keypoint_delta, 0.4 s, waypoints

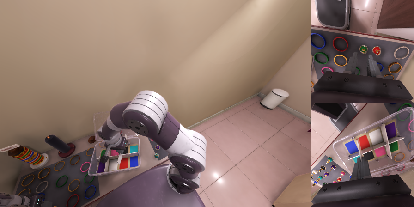R -196 611 238, 1 100 1, -100 1 6, 2. L -519 689 3, 1 100 0, -91 1 -42, 31. Base. Camera 1615, 0 70 72, 100 0 0

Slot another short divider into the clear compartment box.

R457514491493501502502501494 L500500500 B500500500
